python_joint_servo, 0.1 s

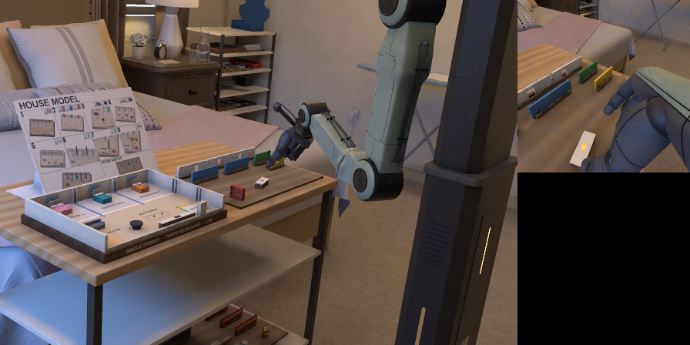R joints 28 -3 112 -8 -63 55, 558 -239 102, 49 16 -86, 31 -95 0, 49, tips 20 9 148, 19 103 150, 8 53 89, -13 48 79. Torso joints 725. Base. Camera -541 1330 658, 57 -77 -30, -78 -61 10
arm.servo_j([0.487, -0.047, 1.957, -0.133, -1.107, 0.962])
arm.gripper.move(0.049)
arm.move_thumb(0.020, 0.009, 0.148)
arm.move_index(0.019, 0.103, 0.150)
arm.move_middle(0.008, 0.053, 0.089)
arm.move_ring(-0.013, 0.048, 0.079)
torso.move(0.725)
base.move(0.000, 0.000, 0.000)

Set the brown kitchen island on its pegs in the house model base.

arm.servo_j([0.487, -0.054, 1.925, -0.136, -1.069, 0.967])
arm.gripper.move(0.050)
arm.move_thumb(0.020, 0.010, 0.148)
arm.move_index(0.020, 0.102, 0.150)
arm.move_middle(0.008, 0.053, 0.088)
arm.move_ring(-0.013, 0.049, 0.079)
